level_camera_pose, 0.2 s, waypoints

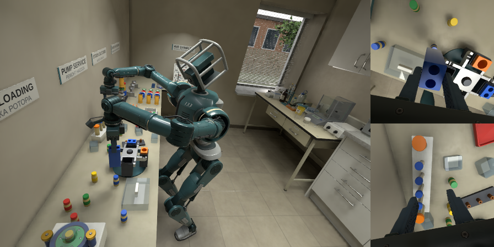R -444 533 1136, -1 100 -1, 98 1 20, 49. L -248 514 645, 0 100 0, -30 -1 95, 37. Base. Camera 762, 7 48 88, 99 -14 0
R389633534499600499598501520049 L438628411500600500470499595037 B500500500

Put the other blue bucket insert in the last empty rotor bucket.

R384635546500600499597501522049 L443628423500600501481499598032
